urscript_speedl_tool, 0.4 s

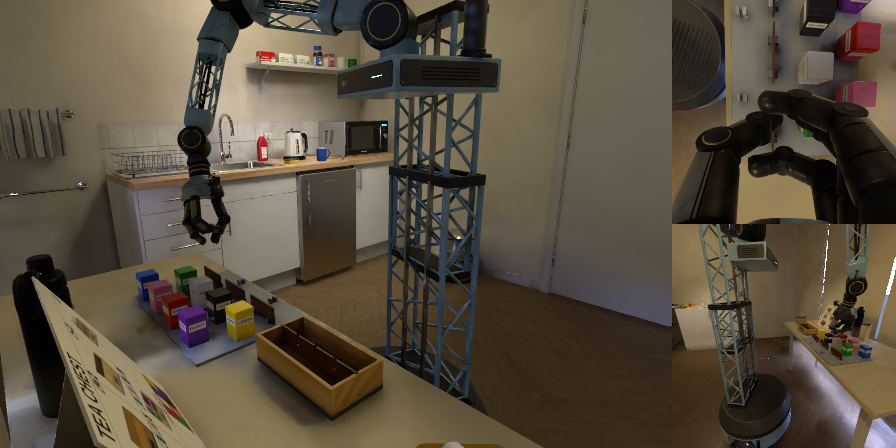R -362 316 1088, 18 91 -37, -77 -10 -63, 13, tips 0 -13 176, 30 -15 154, 0 23 178, -30 -23 134. Base. Camera 481, 0 25 97, 100 2 0

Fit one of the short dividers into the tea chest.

speedl(in_tool([-0.069, -0.012, -0.031, -0.07, -0.07, 0.00]), a=5)
rq_move(234)
set_thumb([0.000, 0.000, 0.000])
set_index([0.000, 0.000, 0.000])
set_middle([0.000, 0.000, 0.000])
set_ring([0.000, 0.000, 0.000])
set_base([0.000, 0.000, 0.000])
